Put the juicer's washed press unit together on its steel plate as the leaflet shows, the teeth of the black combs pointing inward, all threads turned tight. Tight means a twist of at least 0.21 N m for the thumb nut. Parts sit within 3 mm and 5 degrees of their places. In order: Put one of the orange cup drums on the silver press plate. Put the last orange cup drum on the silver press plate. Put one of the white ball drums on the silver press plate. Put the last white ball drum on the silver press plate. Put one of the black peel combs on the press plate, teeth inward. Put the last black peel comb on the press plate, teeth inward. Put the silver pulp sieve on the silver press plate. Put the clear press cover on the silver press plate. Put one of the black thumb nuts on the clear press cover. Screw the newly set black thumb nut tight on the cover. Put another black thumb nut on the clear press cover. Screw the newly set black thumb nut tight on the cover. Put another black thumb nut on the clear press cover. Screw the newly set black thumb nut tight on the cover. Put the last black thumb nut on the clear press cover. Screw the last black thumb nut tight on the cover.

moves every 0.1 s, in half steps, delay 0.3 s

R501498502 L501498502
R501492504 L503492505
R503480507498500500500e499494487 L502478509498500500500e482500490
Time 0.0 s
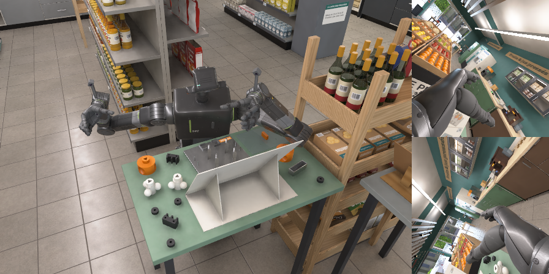C538 R393677503568484428429510431096t515488623i521606624m504606625r487607622l472604602e363750594 L523648470415495448448513584096t515512623i521394624m504394625r487393622l472396602e602713523

R502464509e500484482 L502462511e468496488
R502452509e501468486 L500452510e464486494
R502444509e498456489 L502444509e465474500
R503438505e497448487 L503438507e463468500
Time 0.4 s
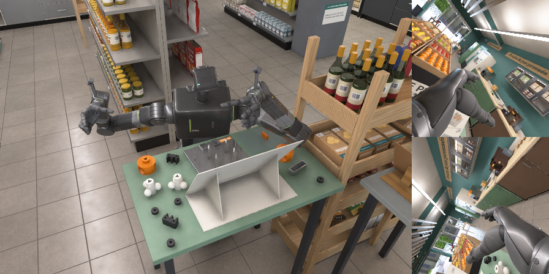C538 R393674504568483428429509430096t515488623i521606624m504606625r487607622l472604602e363749591 L523644471415495448448513584096t515512623i521394624m504394625r487393622l472396602e599712522

R504440501500500500500e496446491 L504442501e469466503
R502448500e499452498 L502450499e476468507
R502456500e501458504 L502458500e483472510
R501456502e501458504 L503458503498500501500e483472510
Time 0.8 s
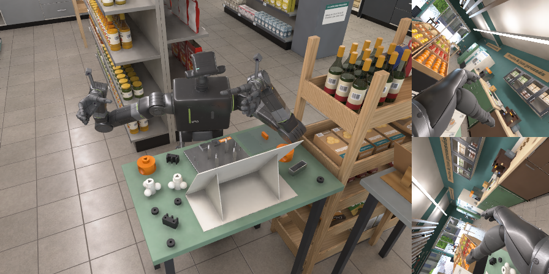C538 R393662505568483429429509430096t515488623i521606624m504606625r487607622l472604602e363738589 L523632473415495448448514584096t515512623i521394624m504394625r487393622l472396602e592705522

R501456502e501458502 L503456503e481470510
R502456500e502458500 L502456499e480468508
R502456499e502458500 L502456499e480466508
R502460499e502460500 L502462499502500500500e480470508
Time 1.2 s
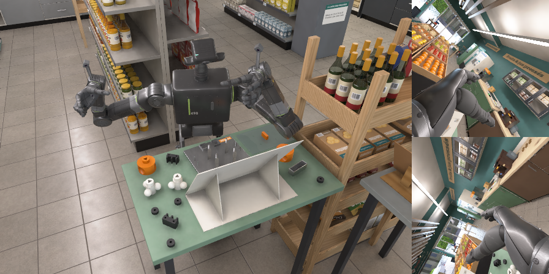C538 R393653505568482429429509430096t515488623i521606624m504606625r487607622l472604602e363730589 L523624472415495448448514584096t515512623i521394624m504394625r487393622l472396602e588700524

R502458500e502460499 L502460499e478470507
R504458499e502458499 L502460499e476468507
R502458499502500500500e503460497 L502460499e474472506
R502462499e505464495 L503466497e472476506
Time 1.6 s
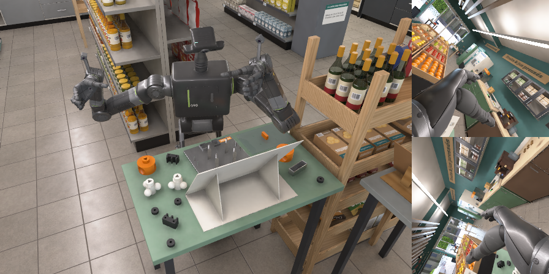C538 R393645504568482429429509430096t515488623i521606624m504606625r487607622l472604602e363721589 L523615472415495448448513584096t515512623i521394624m504394625r487393622l472396602e584693525

R502472499e509474496 L503474497e472484506
R503486497e510488494 L503488497502498500500e471496499
Re506500493 L502498499e478502497
Le488504497
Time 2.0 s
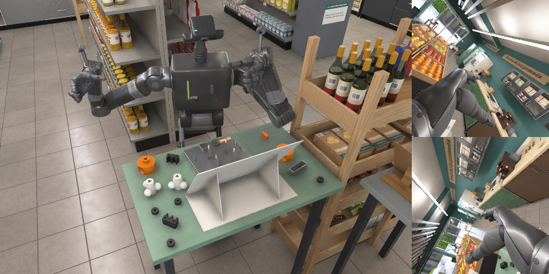C538 R393638504568483428429510430096t515488623i521606624m504606625r487607622l472604602e364714589 L523609471415495448448513584096t515512623i521394624m504394625r487393622l472396602e579688527

hold
L503494503
hold
B500499501
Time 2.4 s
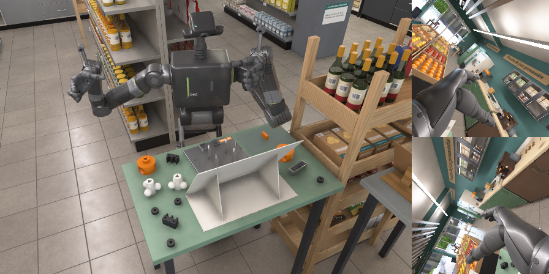C538 R393638503568483428429510430096t515488623i521606624m504606625r487607622l472604602e365714588 L523609470415495447447513584096t515512623i521394624m504394625r487393622l472396602e576689526

B499495510
B498487525
B498478541
R496500501500500500500 B498471554
B498465564
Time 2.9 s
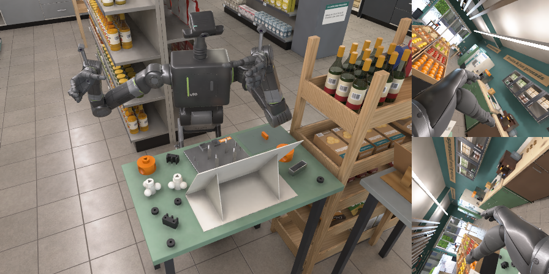C538 R395637500570483431431510428096t515488623i521606624m504606625r487607622l472604602e363714584 L526609472417495444444512582096t515512623i521394624m504394625r487393622l472396602e576689529

B497463568
R500498500 B497463568
B498467563
B498470556
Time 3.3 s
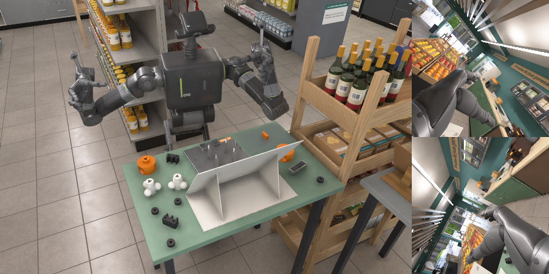C538 R400638484582483445445510417096t515488623i521606624m504606625r487607622l472604602e355714560 L534608479428495430430513571096t515512623i521394624m504394625r487393622l472396602e574689545

B498477543
B499485528
B500494512
hold
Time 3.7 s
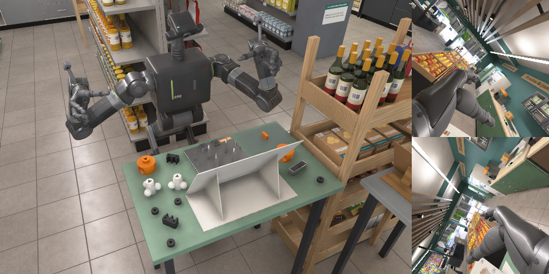C538 R408638470589483458459510409096t515488623i521606624m504606625r487607622l472604602e352714542 L541608487440495420420513559096t515512623i521394624m504394625r487393622l472396602e572689557

hold
hold
hold
hold
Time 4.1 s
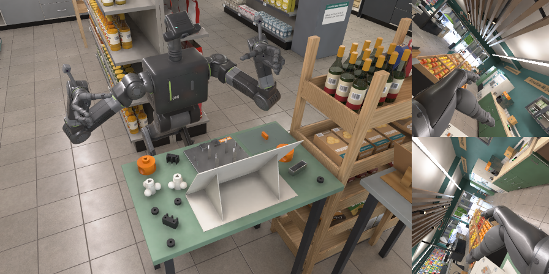C538 R412637468591484461462509408096t515488623i521606624m504606625r487607622l472604602e352714534 L544609489443495418418512556096t515512623i521394624m504394625r487393622l472396602e570689561

hold
hold
hold
hold
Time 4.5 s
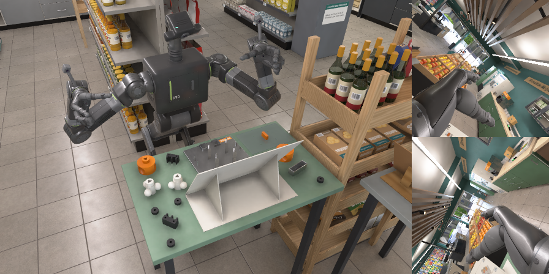C538 R411638468590483461462510408096t515488623i521606624m504606625r487607622l472604602e352714535 L543608488443495418418513556096t515512623i521394624m504394625r487393622l472396602e570689561

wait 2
Lr500502500
Li501500500m501500500r500520501l501508504
Li502500500m502500500r501551487l503537506
Li502500500r502562458l507561486
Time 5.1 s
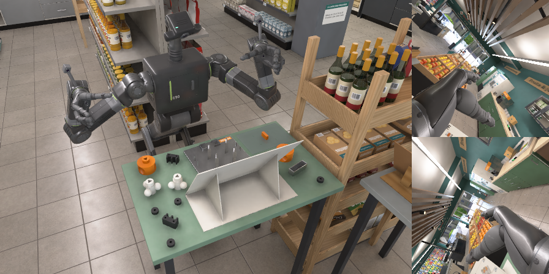C538 R411638468590483461462510408096t515488623i521606624m504606625r487607622l472604602e352714535 L543609489443495418418513556096t515512623i521394624m504394625r487393622l472396602e570689561

Lr502542447l506554460
Lr502516462l505527456
Lr501502486l501504474
Lr500500498l500500491
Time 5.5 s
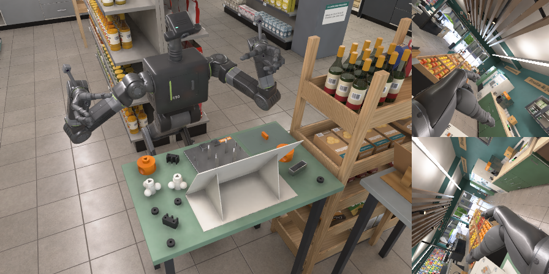C538 R411638468590483461462510408096t515488623i521606624m504606625r487607622l472604602e352714535 L543608489443495418418513556096t515512623i523395624m506394625r489455595l476448600e570689561

Lr500500498
Rr500499500 Ll500500498
Ri501500500m501500500r500480501l501492504 Lr500500498l500500498
Ri502500500m502500500r501448487l503463506 Lr500500498
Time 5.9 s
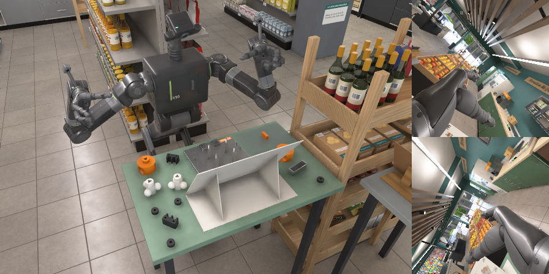C538 R411638468590483461462510408096t515488623i521606624m504606625r487607622l472604602e352714535 L543608489443495418418513556096t515512623i523394624m506394625r490460570l479462564e570689561

Ri502500500r502437457l507439486 Ll500500498
Rr502458447l506446460 Lr500499499
Rr502486461l505473456
Rr501499487l501496474 Ll500499499
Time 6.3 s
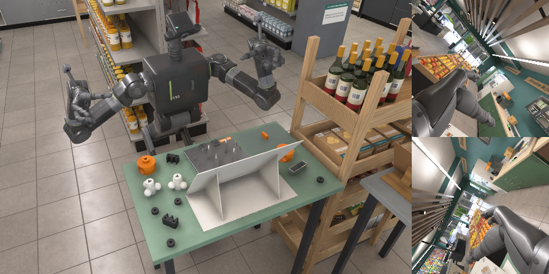C538 R411638468590483461462510408096t515488623i522605624m505606625r488582622l473592608e352714535 L543608489443495418418513556096t515512623i523394624m506394625r490460567l479462562e570689561

Rr500500498l500500491
R505496504500498500500t500502501i501494501m500497500r500500497l500501494 L503502502501500498500t500497501i501506501m500503500
R523490512499488494500t500508501i501489501m500492500 L507518498507496488500t500492501i501511501m500508500
R546480522498472489500t500511501i500486501m500488500 L513542492515490473500t500488501i500514501m500512500
